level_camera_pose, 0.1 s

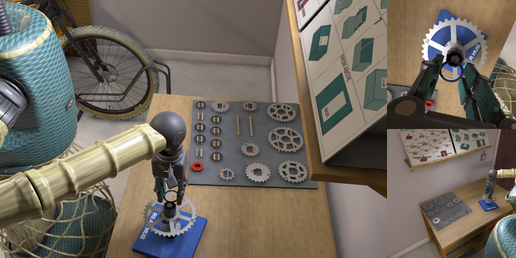R -50 861 690, 1 100 1, -98 1 17, 39. Camera 1044, 1 67 74, 100 -1 0
R487715423501600501402501517039

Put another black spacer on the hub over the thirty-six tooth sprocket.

R486717418500600500401500517029
